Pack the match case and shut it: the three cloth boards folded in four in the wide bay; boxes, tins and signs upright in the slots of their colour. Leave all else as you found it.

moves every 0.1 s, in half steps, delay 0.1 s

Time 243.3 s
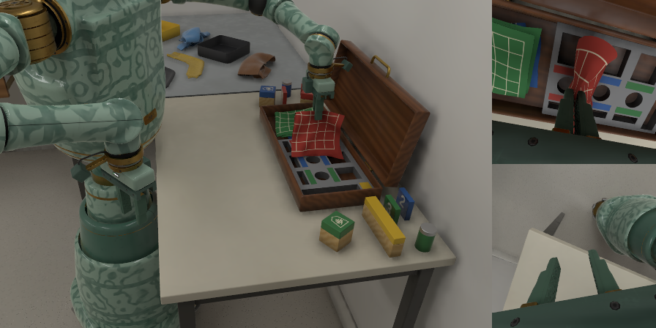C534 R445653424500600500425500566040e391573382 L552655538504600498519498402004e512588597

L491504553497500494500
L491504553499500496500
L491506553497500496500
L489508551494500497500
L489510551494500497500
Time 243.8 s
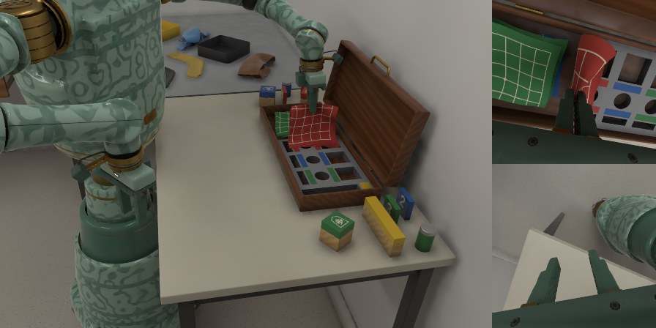C534 R445653424500600500425500566040e391573382 L550657552509599496519494402004e506587611

L490514549494500499500
L492514549492500499500
L490516549492500499500
L490516549492500499500
L490516549492500499500
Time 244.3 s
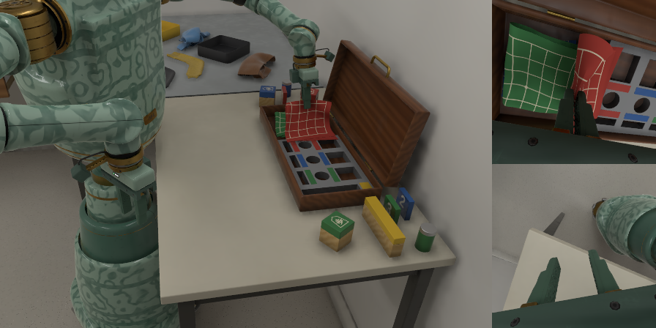C534 R445653424500600500425500566040e391573382 L548661566511599489519487403004e496587625

L492518549490500497500
L490520547490500497500
L490522545490500499500
L492526543490500499500
L493528541490500499500
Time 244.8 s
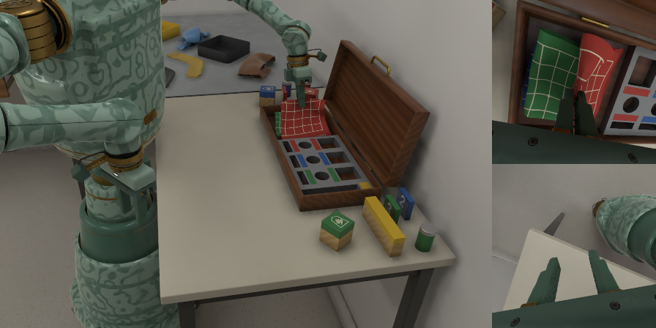C534 R445653424500600500425500566040e391573382 L545666578512597480518478404004e488586632

L493528537490500497500
L494520528492500497500
L495512520
L497506510498500500500
hold
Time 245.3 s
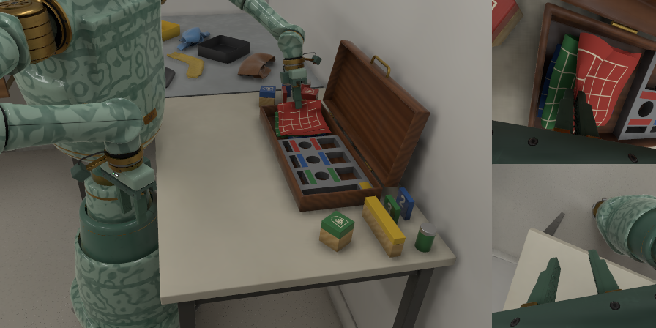C534 R445653424500600500425500566040e391573382 L544671584514596475518472406004e485585635

hold
L500498500
hold
L500498500500500500509
hold
L498496502500500500516
L497488508
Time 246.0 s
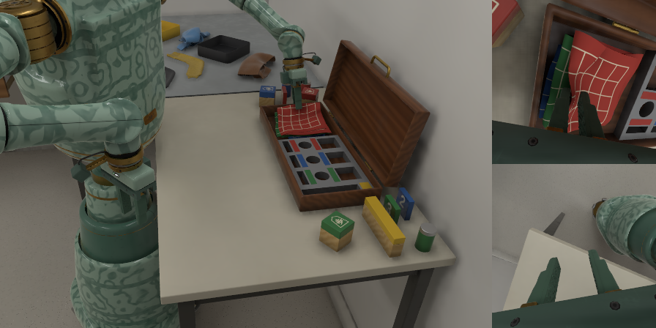C534 R445653424500600500425500566040e391573382 L544671584514596475518472406022e484585635

L496480514
L493472519
L491468523500500500504
L490466527
L491470525
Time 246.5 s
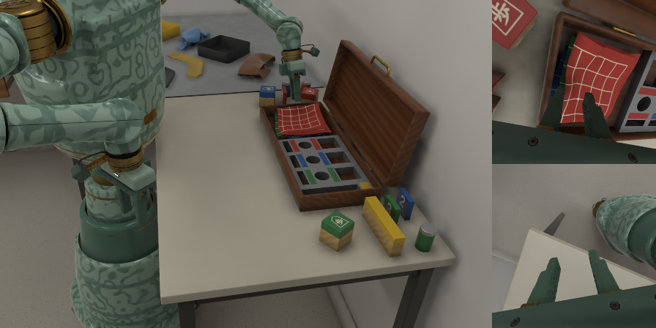C534 R445653424500600500425500566040e391573382 L543665589514596475518472406026e481581638

L493478521
L494486511
L497492506
hold
hold
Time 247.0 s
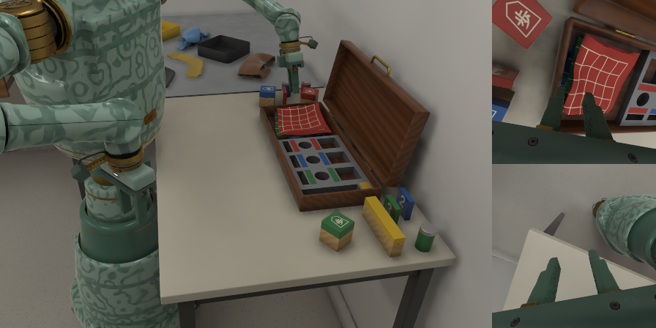C534 R445653424500600500425500566040e391573382 L542661593514596475518472406026e478578641

hold
L495496507502504502504
L488490517505506505514
L480482532513510508500
L472476543517516508511
L465476552519520511500
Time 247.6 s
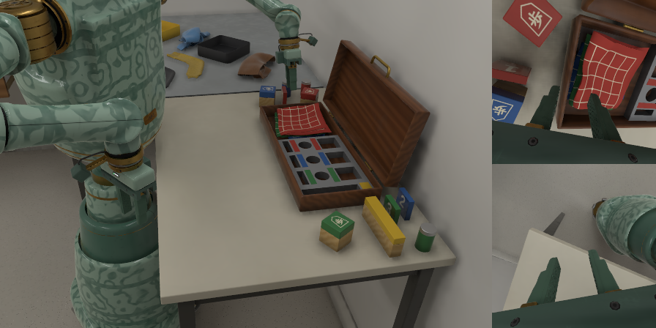C534 R445653424500600500425500566040e391573382 L538658598508598481512480403051e476575642

L459482553521520511513
L455494555519518509500
L453506554516518504512
L449516554512518502500
L451516548510518501504
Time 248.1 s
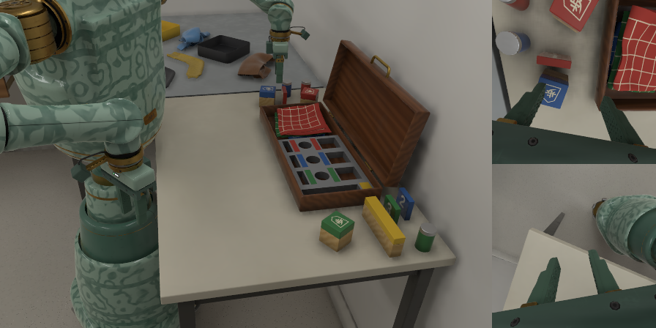C534 R445653424500600500425500566040e391573382 L526657612501600495496495400076e469570646

L463512538508514503500
L477508523506508503500
L489504511
hold
hold
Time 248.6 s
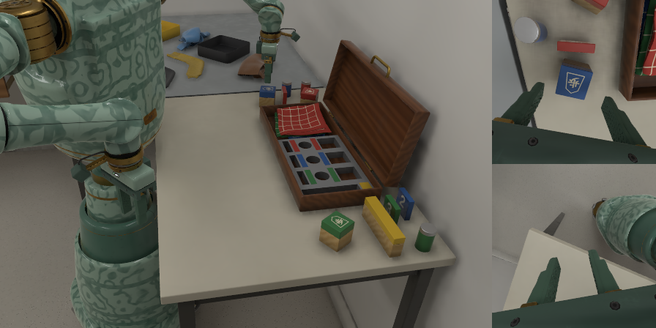C534 R445653424500600500425500566040e391573382 L521659618500600500489500401080e466567647

L500500500
hold
hold
hold
L500500500
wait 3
L498506500
L498516500500502498503
L500528500
L500538502500500500493
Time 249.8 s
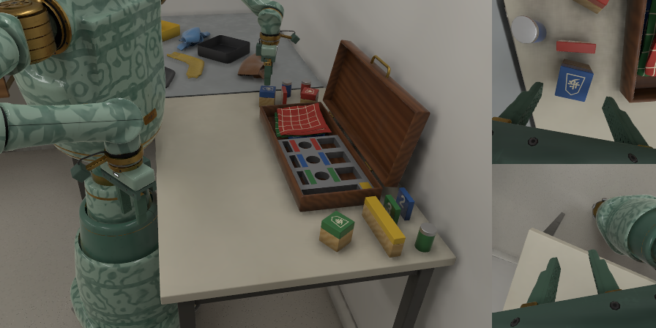C534 R445653424500600500425500566040e391573382 L521661618500600500488500401083e466568647

L498544502500500500500
L498546500500502500497
L498546500
L500544500
L500532502
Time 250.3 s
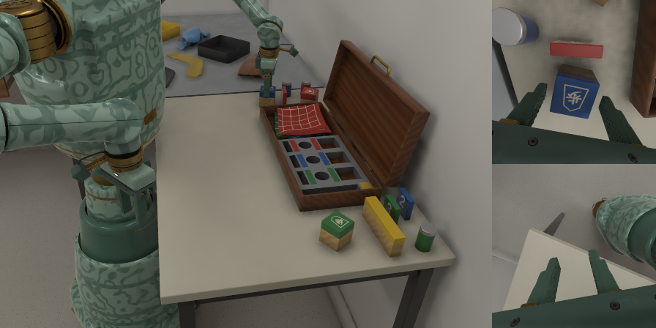C534 R445653424500600500425500566040e391573382 L521674618500600500487500401073e471574644

L500520500
L498508500
hold
L500500500
hold
L500498500500500500460
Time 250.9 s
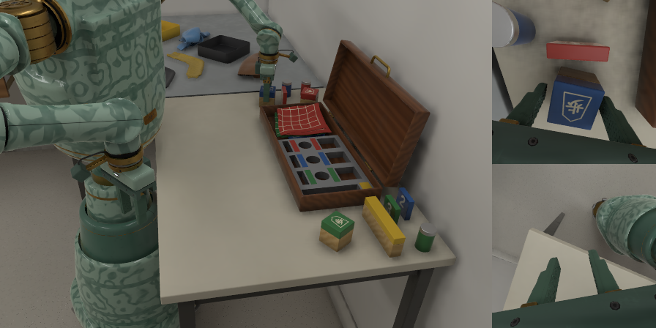C534 R445653424500600500425500566040e391573382 L521677618500600500487500401073e472575644

L500498500500500500460
L500498500500500500460
L500500500500500500490
L500498500500500500490
L500498500500500500490
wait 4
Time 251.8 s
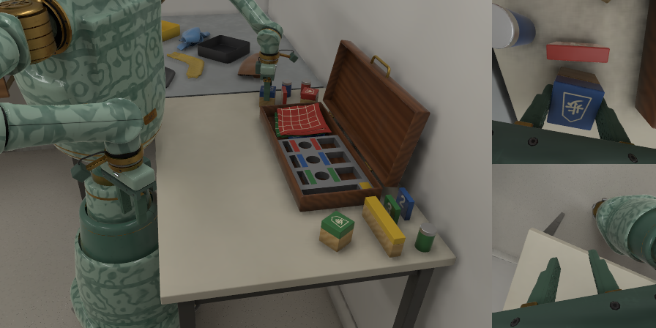C534 R445653424500600500425500566040e391573382 L521677618500600500487500401054e472575644

L498486500
L500470500
L500446498
L501428494
L507426479500504500500
L515434462500510500500
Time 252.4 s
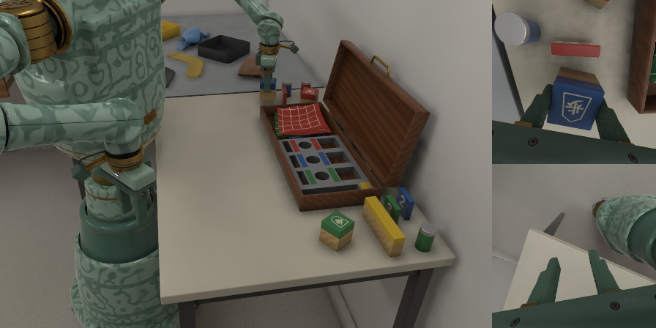C534 R445653424500600500425500566040e391573382 L521665617500600500487500401054e468569646

L522448442500516500500
L527460429500520502500
L530474423500524502500
L532484422500528500500
L534492422500532498500
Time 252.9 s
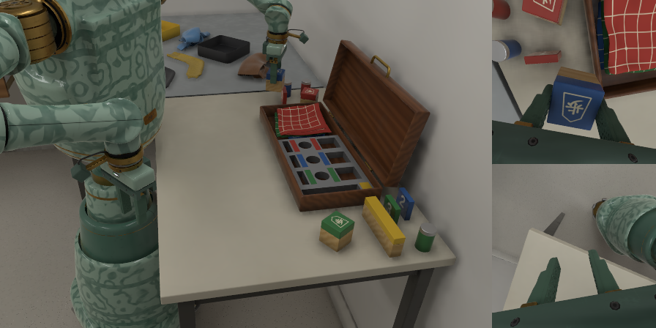C534 R445653424500600500425500566040e392573382 L527655603499600500473500404054e474573643

L534496424500534500500e555530465
L534498424500534500500e556530459
L534498426500534498500e554526457
L530502425500534500500
L534500426498534500500
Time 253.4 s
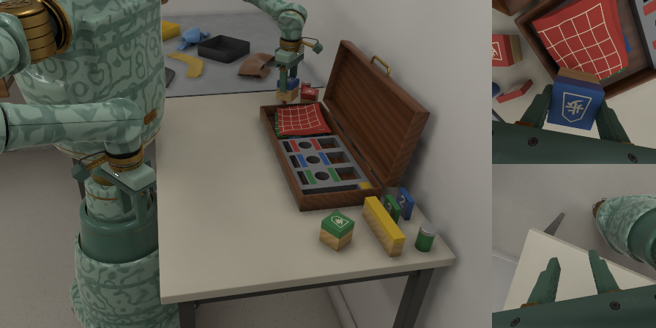C534 R445653424500600500425500566040e391573382 L535654583500600500445500416054e487582634

L534498424500532500500
L532498425500532498500
L532498423500534498500
L532500425500534500500
L534500424500534500500
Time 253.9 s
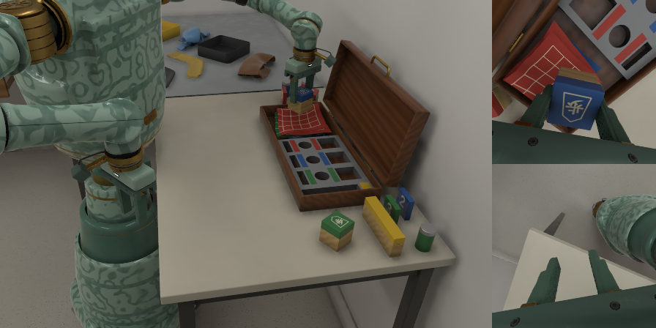C534 R445653424500600500425500566040e391573382 L544654563500600500423500436054e500587619

L534500426498532500500
L538502426498530498500
L540508425500528498500
L544510423500524500500
L548514424500522500500
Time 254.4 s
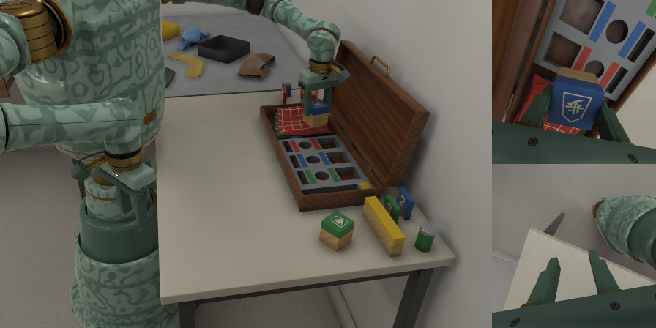C534 R445653424500600500425500566040e391573382 L555656542499600500407499463054e512589595

L550516426500522498500
L547520430500522498500
L538532440500518498500
L528540455500512498500
L517538474
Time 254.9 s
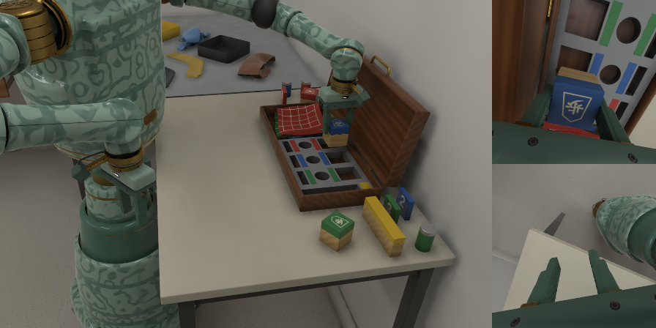C534 R445653424500600500425500566040e391573382 L566661525499600501402499479054e515591573

L508530487
L502518498
hold
hold
hold
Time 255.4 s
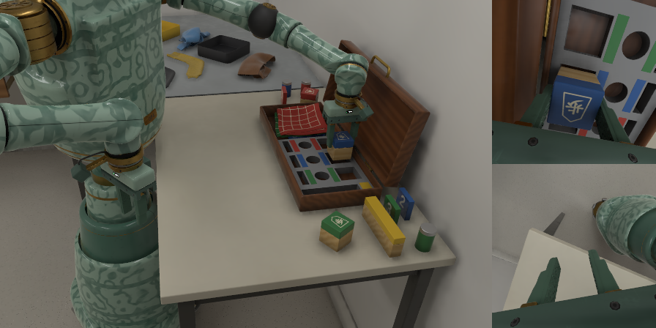C534 R445653424500600500425500566040e391573382 L568668521500600500402500482054e513594564

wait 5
L498500502
L498504502
L498510502
L498514500
L498518500
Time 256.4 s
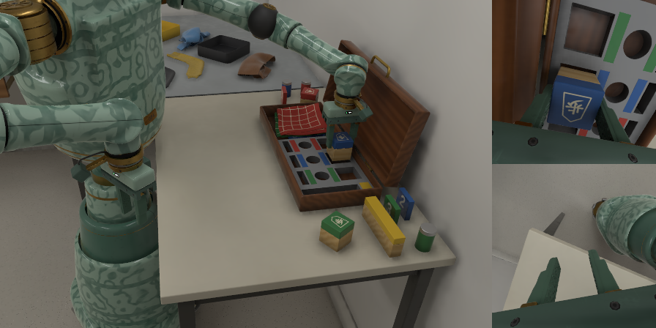C534 R445653424500600500425500566040e391573382 L568669522500600500402500481054e513595564

L498520500
L498518500
L500516500
L500512500
L498508500
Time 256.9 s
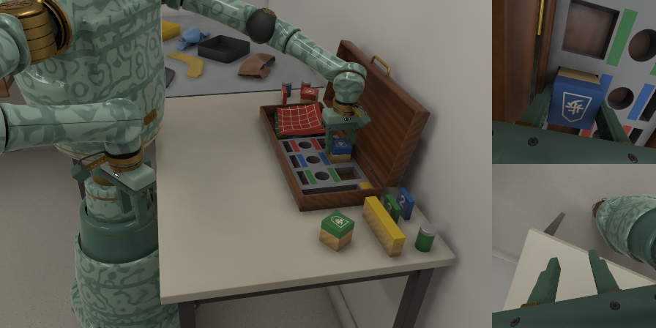C534 R445653424500600500425500566040e391573382 L568674521500600500402500481054e512597562

hold
hold
hold
L500500500500500500515
L500500500500500500508
hold
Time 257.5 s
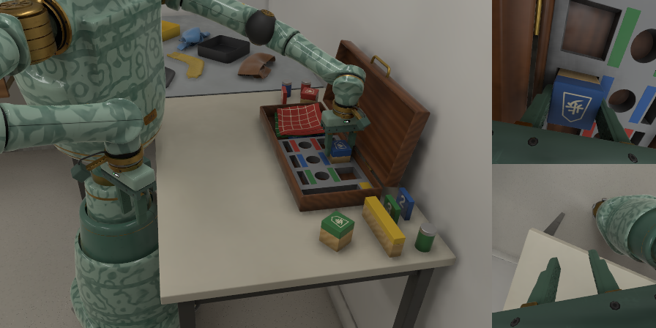C534 R445653424500600500425500566040e391573382 L568675521500600500402500481058e512598561

hold
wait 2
L500486502
L500472502
L497450508
L494436515500500500503
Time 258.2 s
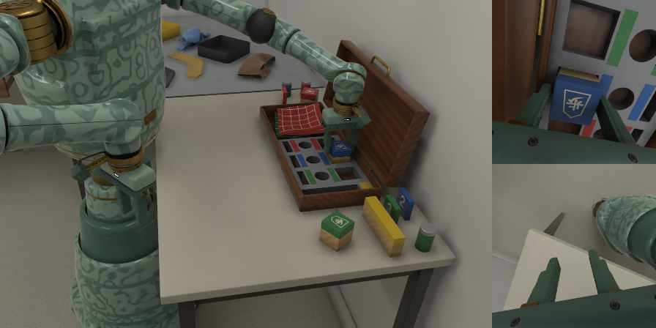C534 R445653424500600500425500566040e391573382 L568672521500600500402500481062e513595565

L488434533
L479444552500500502494
L473458569500502502500
L472470577
L471484583500504502500
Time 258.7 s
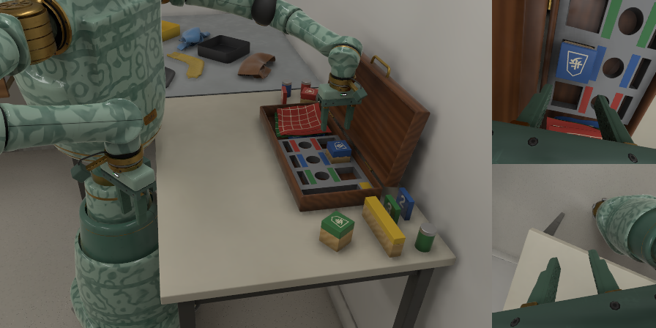C534 R445653424500600500425500566040e391573382 L564658531500600500402500482059e515589582

L471494587500506502496
L471500587500506502500e471502583
L471502587500504502497
L471502587500504500500
L473500587500506500500
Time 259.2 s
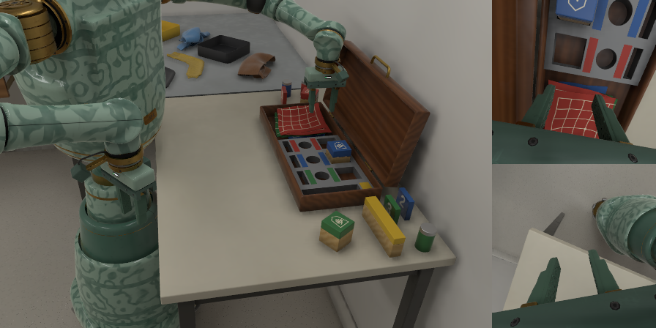C534 R445653424500600500425500566040e391573382 L557656553500600500401500486052e509588605

L471500587500506502500
L473500587500506502496
L471500587500506500500
L471500587500506500497
L471500585
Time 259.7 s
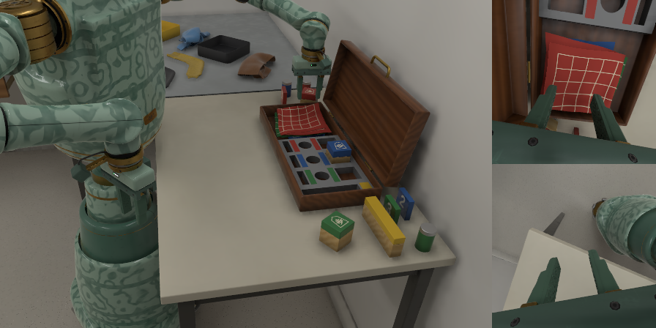C534 R445653424500600500425500566040e391573382 L549657576500600500400500491048e498584623

L473500587502504500500
L471500585502506500500
L471502587500506502497
L471508583500504502507
L473514585
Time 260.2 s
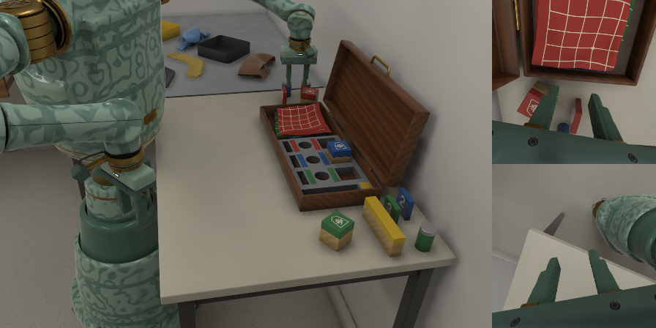C534 R445653424500600500425500566040e391573382 L542657598500600500400500496042e485579636

L471520581
L474518573
L481514556
L487508539500500500503
L494504517
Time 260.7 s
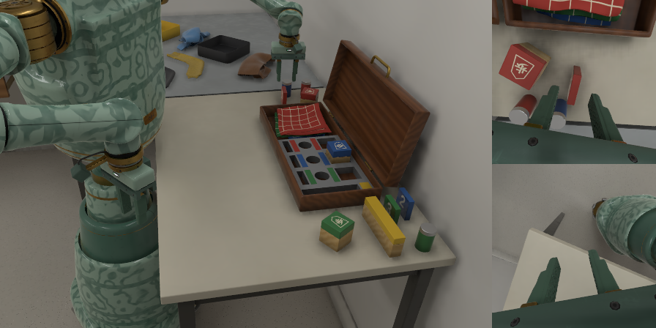C534 R445653424500600500425500566040e391573382 L536661617500600500400500497042e476575642

L497502506500500500496
L498500500
hold
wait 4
L500500498
hold
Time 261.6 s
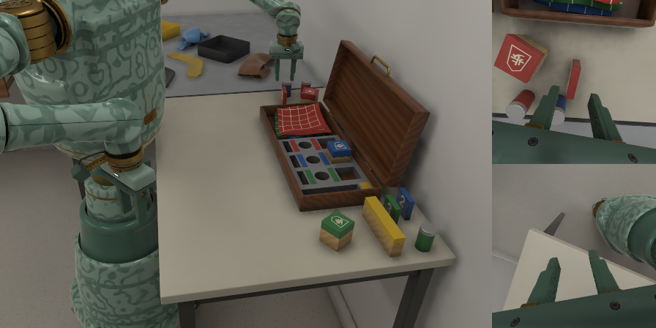C534 R445653424500600500425500566040e391573382 L535662619500600500400500497041e475575643

hold
hold
L500506500500500500503
L500512500500498500497
L500524500
L500534500500498500491
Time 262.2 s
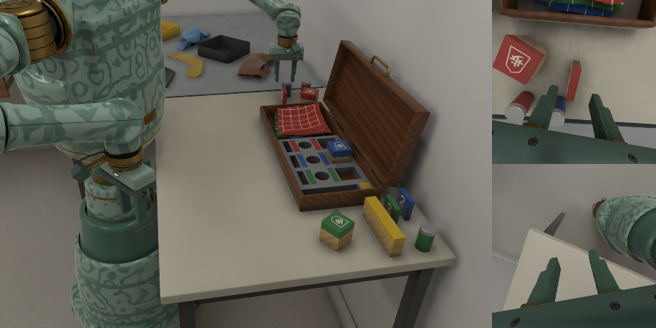C534 R445653424500600500425500566040e391573382 L535663619500600500400500496044e476575642

L500540500
L500542500500498500497
L500542500
L498540500
L498528500
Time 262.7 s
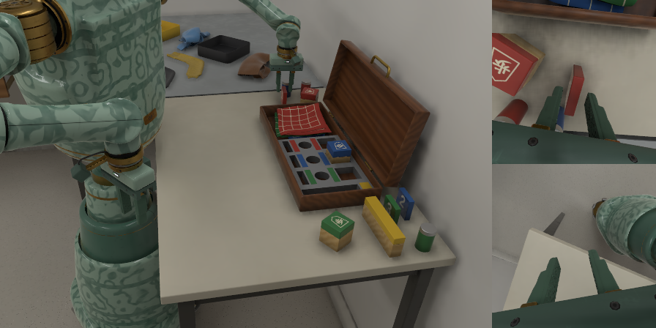C534 R445653424500600500425500566040e391573382 L535674619499600500400499495032e479580640

L500518500
hold
L500502500500500498503
hold
L498498500500500500495
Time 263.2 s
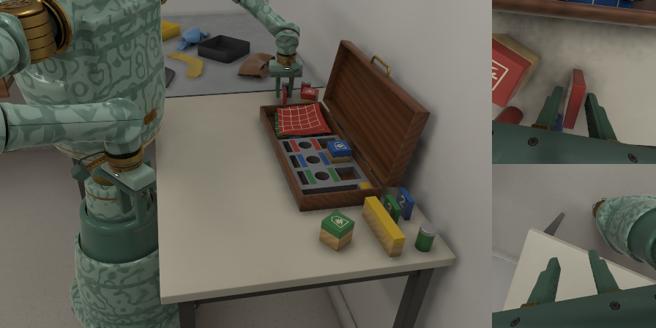C534 R445653424500600500425500566040e391573382 L535678619500600500400500495035e480581639

hold
hold
hold
L500500500500500500470
hold
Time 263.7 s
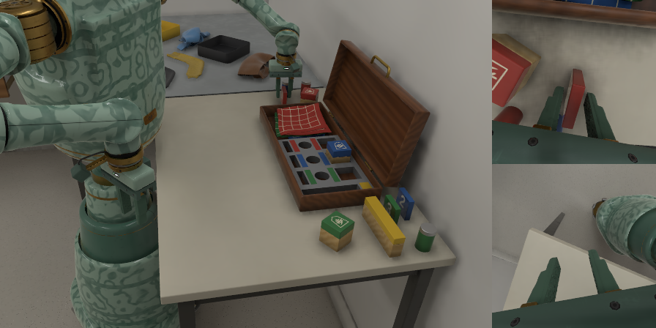C534 R445653424500600500425500566040e391573382 L535678619500600500400500495016e480581639

hold
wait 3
L500488500
L500472500
L500448498
L499432492
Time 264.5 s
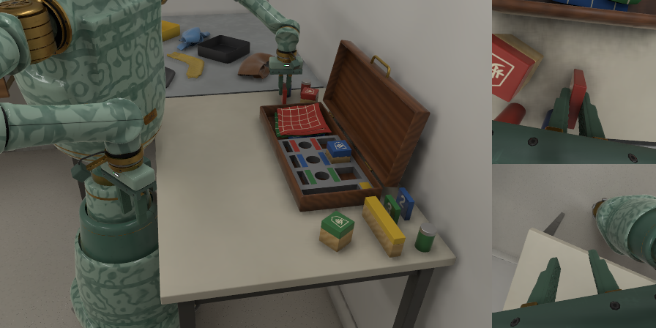C534 R445653424500600500425500566040e391573382 L535674619500600500400500495013e479580640

L499430478
L497438459
L498450437
L498460423
L497472415500498500500
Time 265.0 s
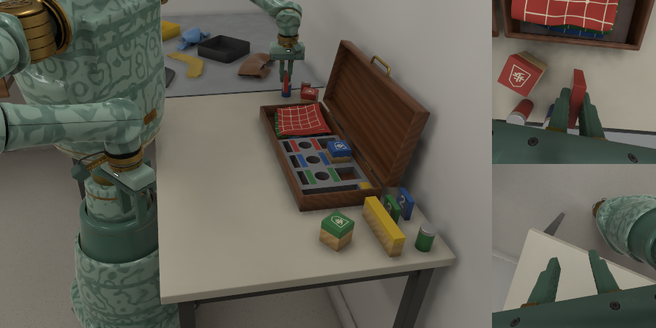C534 R445653424500600500425500566040e392573382 L535657607500600500400500495013e478576641

L497484413500496500500
L497492411498496500500
L498496409498494500500e542516469
L496500409500494500500
L496500409500494500500
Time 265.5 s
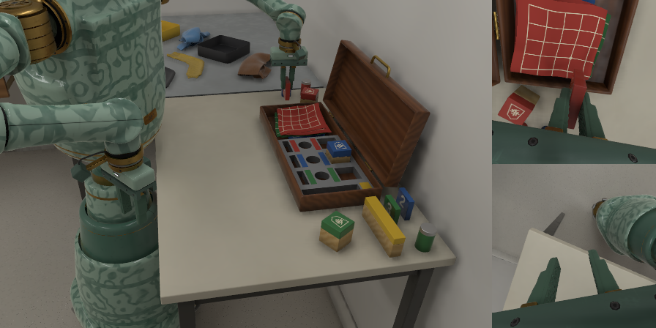C534 R445653424500600500425500566040e392573382 L534655586500600500400500491013e485579636

L496500409500494500500
L498500409498494500500
L497500411498494500500
L495500411500494500500
L496504409500494500500
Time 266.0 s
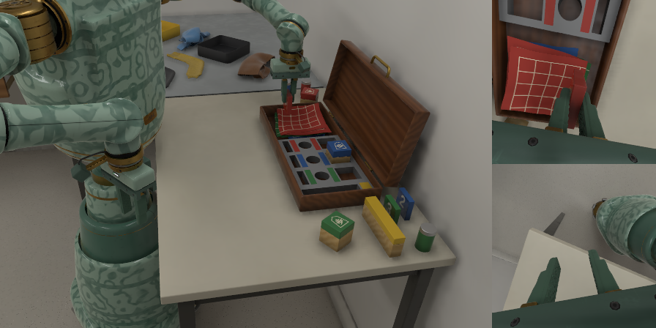C534 R445653424500600500425500566040e392573382 L533655560500600500401500485013e499586621

L497508411500494500500
L497518413
L498526419
L499540433498500500500
L500546452
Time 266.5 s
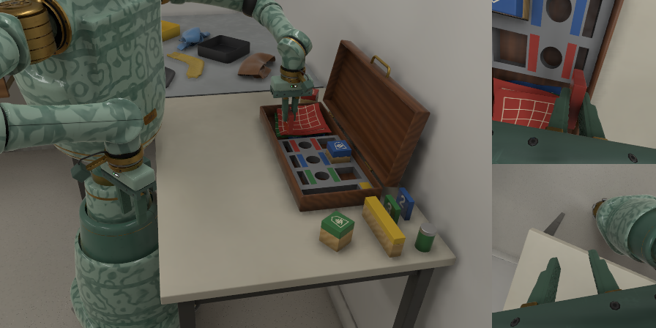C534 R445653424500600500425500566040e392573382 L533660540499600501402499482013e506591607

L500542472
L500530486
L501516496
hold
hold
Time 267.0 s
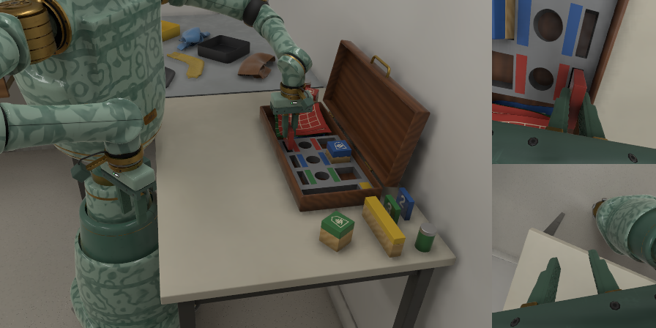C534 R445653424500600500425500566040e391573382 L533668534499600500402499482013e508597600

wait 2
L500500502
L498504504
L498510504
L500514502
L500516502
L498518502
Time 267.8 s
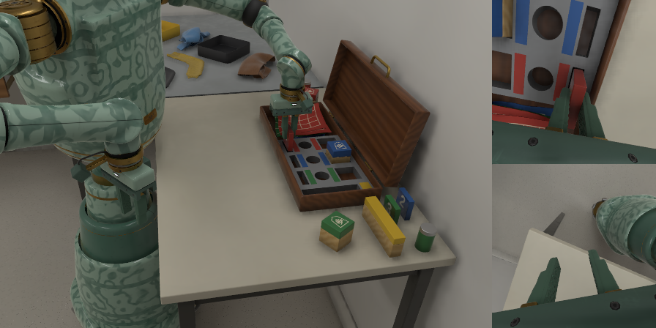C534 R445653424500600500425500566040e391573382 L533670535499600500402499482013e507598600

L498518500
L500518500
L500512500
L500508500
hold
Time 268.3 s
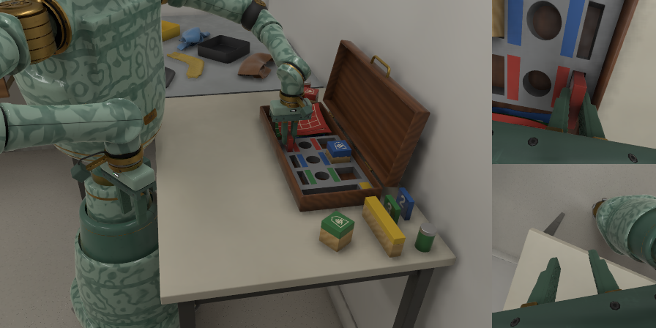C534 R445653424500600500425500566040e391573382 L533675535499600500402499482013e507600599

hold
hold
L498500502500500500514
L498500502500500500508
hold
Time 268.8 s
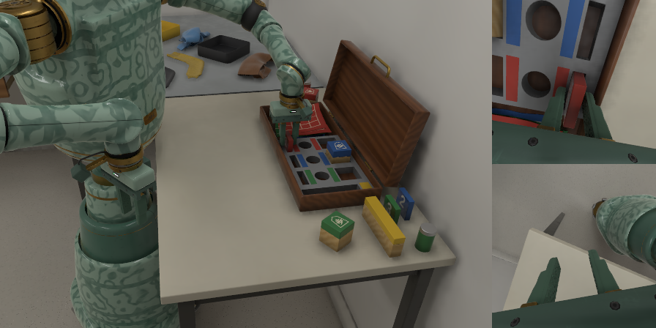C534 R445653424500600500425500566040e391573382 L533675535499600500402499482027e507600599

L500498500
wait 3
L500488500
L500472502
L499452506
L500438516500500500504
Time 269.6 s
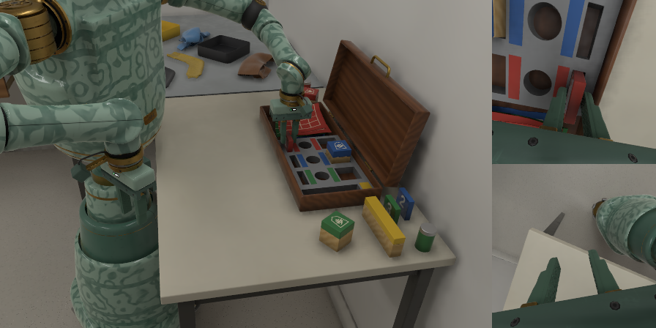C534 R445653424500600500425500566040e391573382 L533673535499600500402499482021e507599600

L499438536
L498448558500500500505
L498460574
L502474581502500500504
L503486585
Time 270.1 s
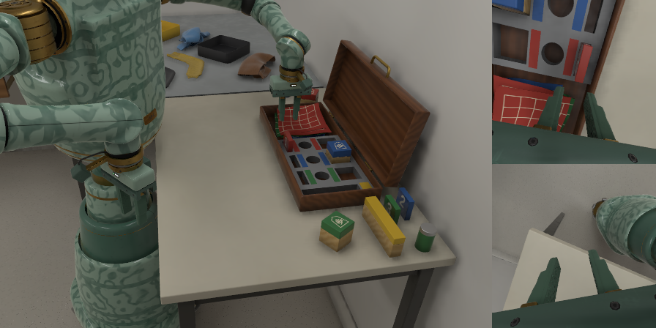C534 R445653424500600500425500566040e391573382 L533659546500600499402500482029e504590612

L507494588500498502503
L506498592
L506500592502500500504
L507500590
L507500588500500500503
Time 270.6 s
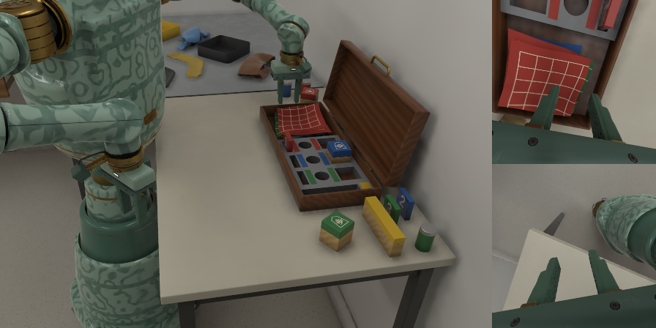C534 R445653424500600500425500566040e391573382 L534657571500600500402500482040e493584629

L507500590
L505500589500500500504
L506500592
L507500590502500500503
L507500590
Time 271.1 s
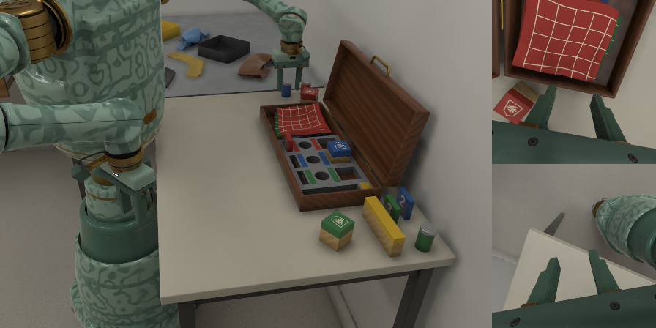C534 R445653424500600500425500566040e391573382 L536657592500600499402500482047e484579637

L507500590500498500503
L505500589
L505502587
L505508585
L505516585502500500504
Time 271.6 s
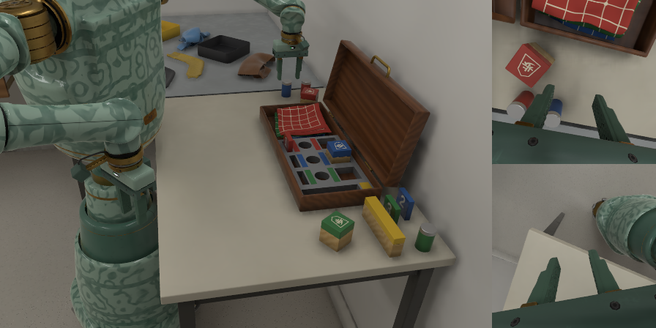C534 R445653424500600500425500566040e391573382 L538658617500600499402500481053e476575642

L503520585
L504520579
L502516559
L501510536
L500504516
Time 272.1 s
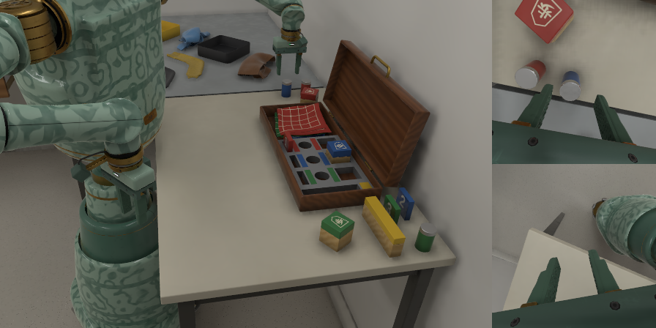C534 R445653424500600500425500566040e391573382 L539663636499600500402499481057e475575642

L499500506
hold
hold
L500506500
L500516500500500500503
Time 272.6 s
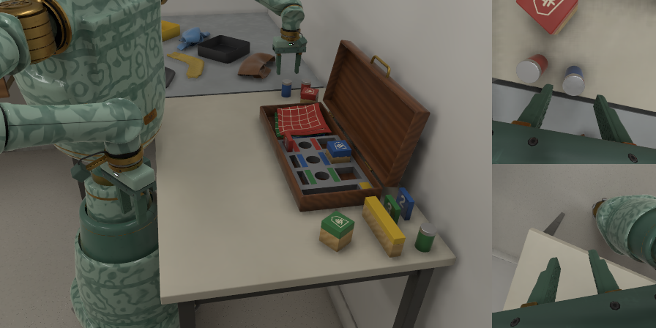C534 R445653424500600500425500566040e391573382 L539663638500600500402500481057e475575642

L500532500
L500544500500500500494
L498552498
L498548500500500500496
L500538500
